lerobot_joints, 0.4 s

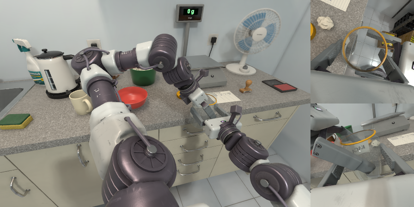R joints 67 -23 -85 73 -8 -7 -113, 369 485 78, 0 100 -7, 100 0 0, 93. L joints 68 111 -46 134 -69 0 -54, 371 494 78, 62 6 -79, 10 -100 0, 103. Torso joints 615. Camera 73 90 432, 18 79 -58, 97 -23 0
{"right_j1.pos": 67.5, "right_j2.pos": -22.9, "right_j3.pos": -85.4, "right_j4.pos": 72.9, "right_j5.pos": -8.0, "right_j6.pos": -7.3, "right_j7.pos": -113.3, "right_grip.pos": 89, "left_j1.pos": 68.1, "left_j2.pos": 111.3, "left_j3.pos": -46.4, "left_j4.pos": 134.0, "left_j5.pos": -68.7, "left_j6.pos": 0.4, "left_j7.pos": -54.3, "left_grip.pos": 99, "t1.pos": 614.6}

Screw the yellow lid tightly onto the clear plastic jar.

{"right_j1.pos": 67.5, "right_j2.pos": -22.9, "right_j3.pos": -85.5, "right_j4.pos": 73.0, "right_j5.pos": -8.0, "right_j6.pos": -7.4, "right_j7.pos": -113.4, "right_grip.pos": 84, "left_j1.pos": 68.4, "left_j2.pos": 112.8, "left_j3.pos": -43.9, "left_j4.pos": 134.9, "left_j5.pos": -69.9, "left_j6.pos": 3.1, "left_j7.pos": -53.6, "left_grip.pos": 100, "t1.pos": 614.7}
